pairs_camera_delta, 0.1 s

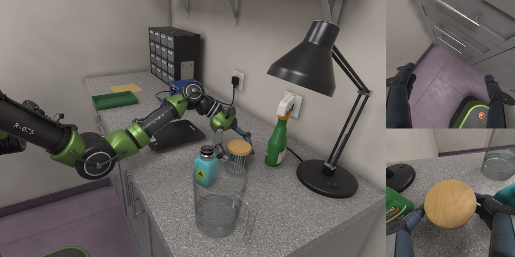R 137 77 754, 36 88 -31, -88 21 -42, 75, tips 0 -47 146, 12 46 146, -12 46 146. L -676 57 1329, 24 57 79, 85 27 -45, 126, tips 0 75 145, 12 -74 147, -12 -74 147. Camera 1397, 2 -88 -47

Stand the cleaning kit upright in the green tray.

R: position x=+0 y=+0 z=+0 grip=+1 thumb thumb_x=+0 thumb_y=+0 thumb_z=+0 index index_x=+0 index_y=+0 index_z=+0 middle middle_x=+0 middle_y=+0 middle_z=+0 | L: position x=+0 y=+0 z=+0
